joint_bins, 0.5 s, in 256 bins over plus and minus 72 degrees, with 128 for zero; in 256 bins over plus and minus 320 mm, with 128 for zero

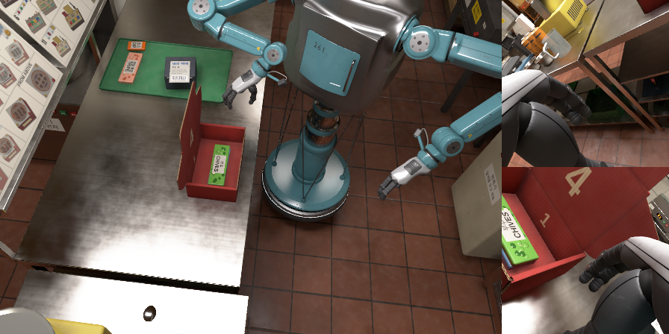R joints 79 39 -103 139 35 -114 132, 363 -189 988, 7 -5 -100, 82 -57 9, 63, tips 15 7 124, 22 86 126, 4 86 126. L joints 38 105 -69 128 49 -13 35, 355 393 991, 13 -5 -99, -93 34 -14, 60, tips 15 -9 125, 21 -84 125, 4 -85 125. Torso joints 384. Base. Camera 1171 391 2115, -46 -29 -84, -59 80 4

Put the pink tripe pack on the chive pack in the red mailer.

139 183 117 127 119 166 103 208 128 125 128 128 131 128 128 131 128 128 128 129 128 129 128 128 160 128 128 128 128 128 128 128 128 128 128 128 128 128
